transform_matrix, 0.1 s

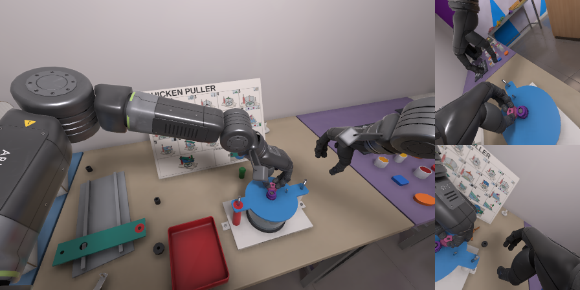R 442 -253 194, 5 1 -100, 98 17 5, 42, tips 15 18 124, 24 75 125, 6 75 126, -10 40 66, -21 39 59. L 412 -120 126, 2 -5 -100, -27 96 -5, 9, tips 16 -34 124, 24 -59 125, 6 -58 125, -10 -43 56, -22 -41 51. Base. Camera 86 5 546, 75 6 -66, 8 -100 0
right matrix: -0.165 0.985 0.049 0.442 0.986 0.165 0.006 -0.253 -0.003 0.050 -0.999 0.194; gripper: 0.042; thumb: 0.015 0.018 0.124; index: 0.024 0.075 0.125; middle: 0.006 0.075 0.126; ring: -0.010 0.040 0.066; little: -0.021 0.039 0.059
left matrix: -0.963 -0.269 0.015 0.412 -0.270 0.962 -0.047 -0.120 -0.002 -0.050 -0.999 0.126; gripper: 0.009; thumb: 0.016 -0.034 0.124; index: 0.024 -0.059 0.125; middle: 0.006 -0.058 0.125; ring: -0.010 -0.043 0.056; little: -0.022 -0.041 0.051
base: 0.000 0.000 0.000

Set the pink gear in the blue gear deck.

right matrix: -0.166 0.985 0.050 0.442 0.986 0.165 0.006 -0.253 -0.003 0.050 -0.999 0.194; thumb: 0.015 0.019 0.124; middle: 0.006 0.076 0.126; little: -0.021 0.040 0.059
left matrix: -0.963 -0.269 0.016 0.412 -0.270 0.962 -0.048 -0.120 -0.002 -0.051 -0.999 0.125; gripper: 0.000; thumb: 0.017 -0.040 0.123; index: 0.023 -0.055 0.123; middle: 0.006 -0.056 0.123; little: -0.021 -0.041 0.052
